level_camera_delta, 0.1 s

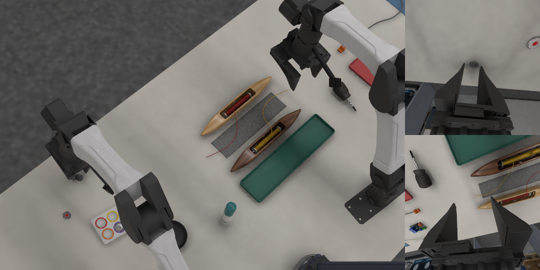R 452 1421 910, -2 100 -4, -80 -4 -60, 75. L -112 1522 655, -13 98 15, -78 0 -63, 33. Camera 2388, 11 88 46, 99 -13 0

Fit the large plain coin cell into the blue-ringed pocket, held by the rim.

L500503500500500499500
